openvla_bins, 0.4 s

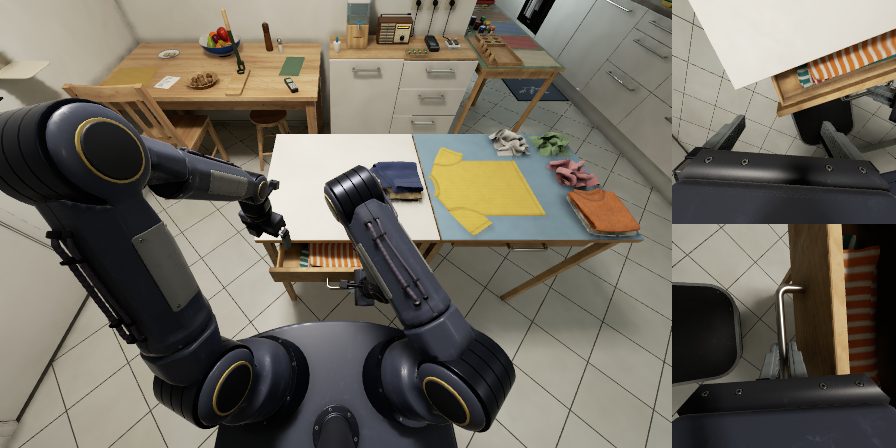R 55 222 856, -34 25 91, -1 -97 26, 12. L -195 42 729, 0 56 83, 91 35 -23, 110. Base. Head 0 56. Camera 1571, 0 -56 -83

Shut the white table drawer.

128 111 139 157 127 128 20 128 128 128 128 128 128 254 128 128 128 128 128
